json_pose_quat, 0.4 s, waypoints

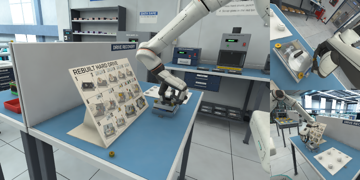R 509 -86 52, -3 -2 -100, -93 -37 3, 0, tips 22 51 154, 31 81 156, 9 63 90, -14 59 81, -31 59 73. Base. Camera 341 657 369, 43 -85 -31, -88 -47 4
{"arm": {"position": [0.509, -0.086, 0.052], "rotation": [0.016, 0.828, -0.561, -0.007], "gripper": 0.000, "thumb": [0.022, 0.051, 0.154], "index": [0.031, 0.081, 0.156], "middle": [0.009, 0.063, 0.090], "ring": [-0.014, 0.059, 0.081], "little": [-0.031, 0.059, 0.073]}, "base": [0.000, 0.000, 0.000]}

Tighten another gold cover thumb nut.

{"arm": {"position": [0.512, -0.087, 0.052], "rotation": [0.009, 0.538, -0.843, -0.012], "thumb": [0.028, 0.069, 0.145], "index": [0.030, 0.064, 0.146], "middle": [0.009, 0.063, 0.089], "ring": [-0.014, 0.060, 0.080], "little": [-0.030, 0.059, 0.073]}}
